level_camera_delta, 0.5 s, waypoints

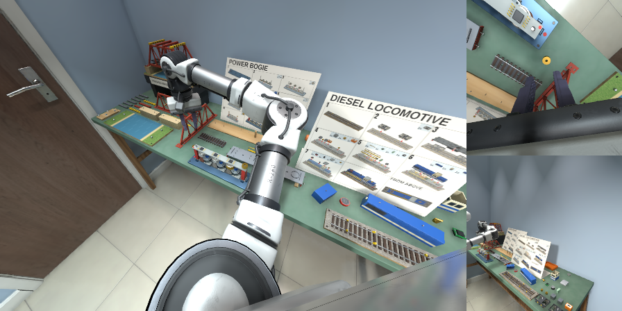R -174 380 516, 0 100 1, -94 0 -35, 30. Base. Camera 512, 0 73 68, 100 0 0

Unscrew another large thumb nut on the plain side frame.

R537476470500604500500
